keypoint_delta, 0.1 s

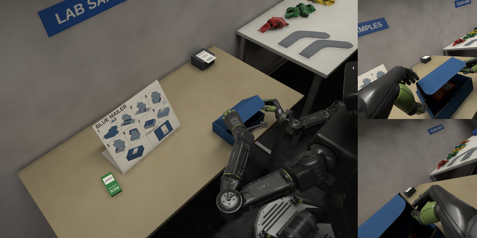R 349 1213 1129, -91 17 38, 35 -18 92, 1, tips 16 37 124, 23 55 127, 5 51 124, -12 50 121, -28 49 110. L 197 1135 945, 11 86 49, 37 42 -83, 63, tips 15 -7 124, 21 -85 125, 4 -85 125, -12 -86 121, -27 -87 109. Base. Camera 2186, -5 76 65, 100 7 0

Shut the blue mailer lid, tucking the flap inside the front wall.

R499501501502500502499502494t500510497i498487495m499500500r500500500 L519486543492507466483527470t500500500i500499500m500501500l500500500 B500500500
